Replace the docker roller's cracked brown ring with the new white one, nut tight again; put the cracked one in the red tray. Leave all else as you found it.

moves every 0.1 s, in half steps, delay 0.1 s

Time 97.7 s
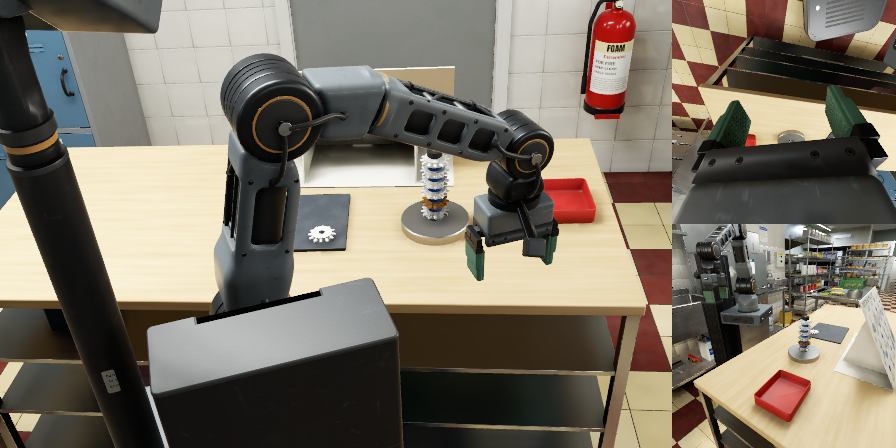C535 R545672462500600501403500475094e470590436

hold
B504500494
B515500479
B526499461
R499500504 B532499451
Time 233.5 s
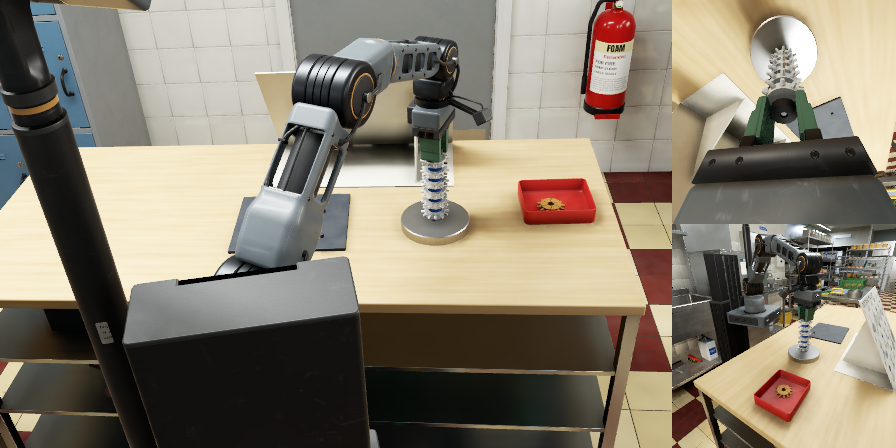C535 R529685565500600500438500421028e486614495

R501500497500624500500
R501500497499624498500
R501500497499622498500
R500500496501622497500
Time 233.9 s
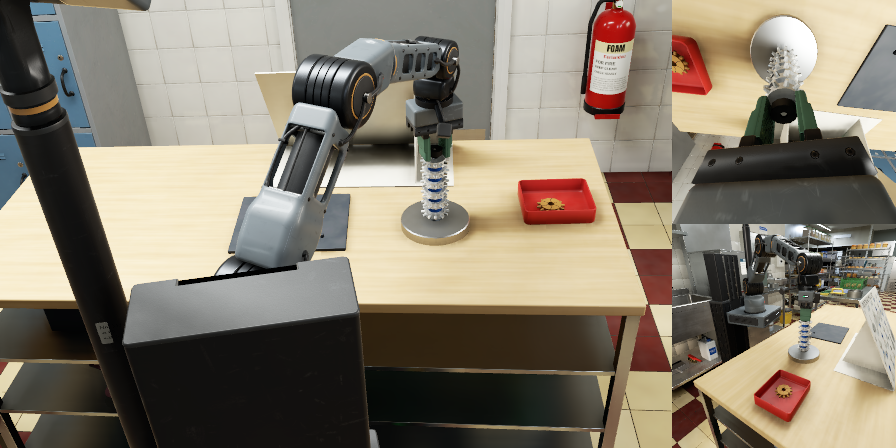C535 R530685565500600500400500497028e486614495

R500500496501622497500
R500500496499624498500
R498500496500624500500
R498500496500622500500
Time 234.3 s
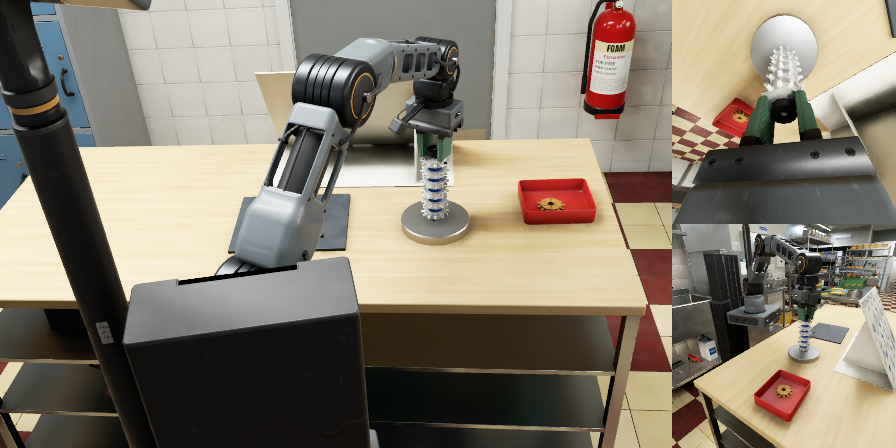C535 R530685565500600500434500575028e486614495

R498500496500622500500
R499500498500622500500
R499500498500622500500
R499500498502622499500
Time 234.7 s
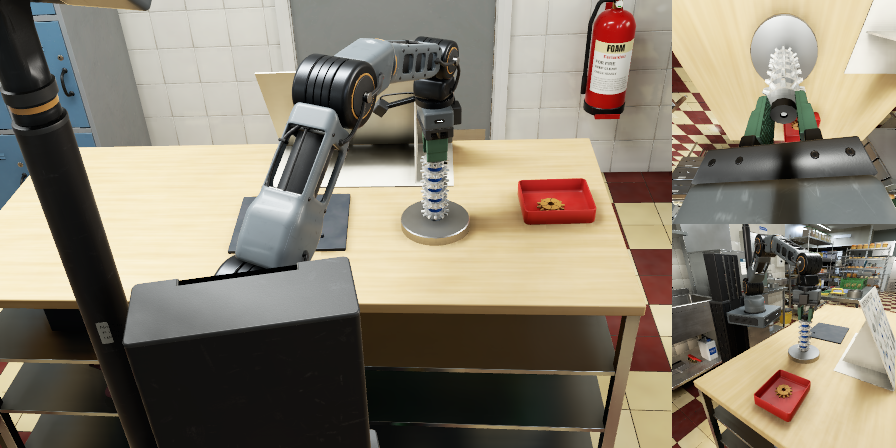C535 R530685565500600500514500599028e486614495

R499500498502622499500
R499500498502622499500
R499500498501622497500
R499500498501622497500
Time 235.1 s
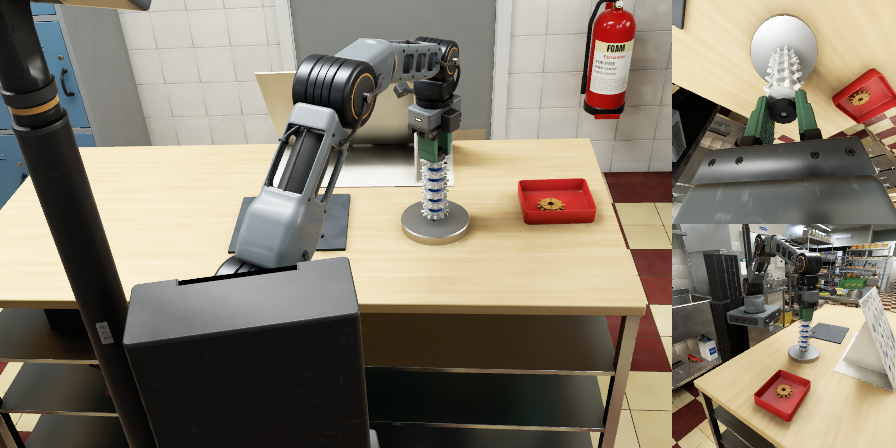C535 R530685565500600500579500561028e486614495

R499500498501596497500
R500500500499550498500
hold
hold
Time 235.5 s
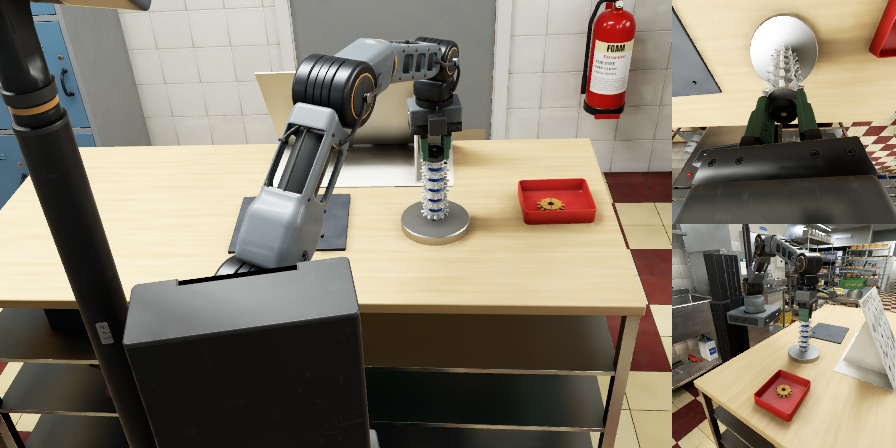C535 R530686565500600500600500500028e486614495

hold
R500500500500500500515
R500500500500500500507
hold
hold
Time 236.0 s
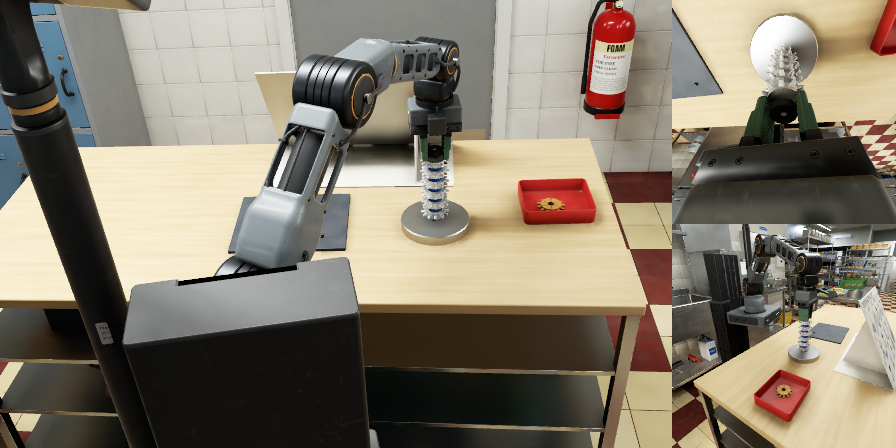C535 R530686565499600500600501500038e486614495

R500500500500474500500
R500500500500428500500
R500500500500392500500
R500500500500380500500
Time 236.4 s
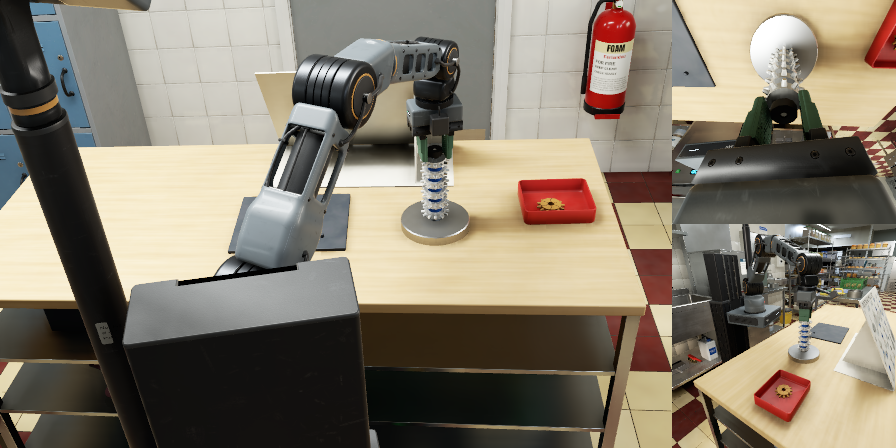C535 R530686565500600500595500533035e486614495

R500500500500378500500
R500500500500378500500
R500500500500378500500
R500500500498378501500
